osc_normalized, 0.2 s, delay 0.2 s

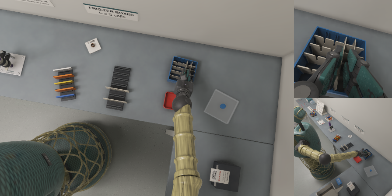R 946 -26 866, 60 51 -62, 64 -77 0, 12. Camera 625 -120 1907, 8 10 -99, 82 -57 1

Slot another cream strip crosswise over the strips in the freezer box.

[0.000, 0.001, 0.055, 0.000, 0.000, 0.000, 0.77]
